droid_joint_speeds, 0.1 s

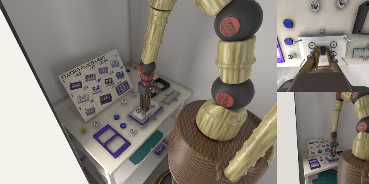R joints 21 16 32 121 0 11 -2, 385 -137 67, -1 0 -100, -33 -95 0, 26. Torso joints 338. Base. Camera 166 514 775, 29 -70 -66, -93 -38 0

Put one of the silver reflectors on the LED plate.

[0.00, -0.13, -0.09, 0.05, 0.00, 0.17, 0.00, 0.75, 0.000, 0.000, 0.000, 0.00]
